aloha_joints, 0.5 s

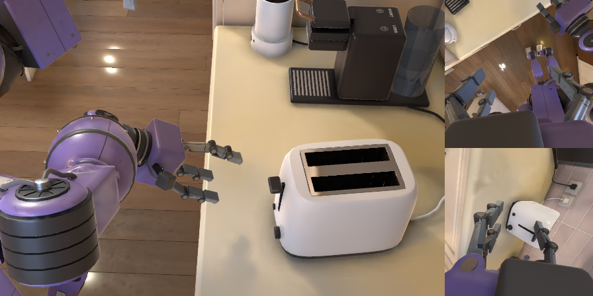R joints 136 49 -107 140 -152 72 -156, 514 95 1021, 72 39 -57, 50 27 82, 76. L joints 51 137 17 114 -32 102 -137, 335 242 1292, 0 0 -100, 0 -100 0, 128. Torso joints 407. Camera 703 -539 1843, -18 63 -75, 96 29 1
[0.891, 2.390, 0.299, 1.991, -0.561, 1.780, -2.385, 1.00, 2.376, 0.848, -1.863, 2.440, -2.644, 1.250, -2.715, 0.59, 0.407]

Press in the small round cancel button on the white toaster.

[0.890, 2.392, 0.301, 1.988, -0.560, 1.780, -2.386, 1.00, 2.541, 0.904, -1.830, 2.514, -2.480, 1.226, -2.709, 1.00, 0.406]
